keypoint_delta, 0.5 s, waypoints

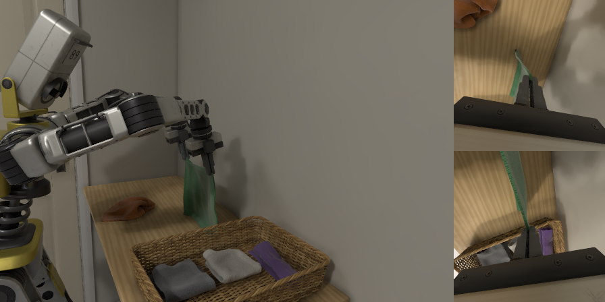R -45 276 973, 22 97 11, 85 -24 47, 3. L -154 279 1179, 21 97 11, 85 -24 47, 4. Base. Camera 532, 1 21 98, 100 -4 0

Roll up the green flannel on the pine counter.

R461530479502499504494501500 L460530480496501498504499502 B500500500
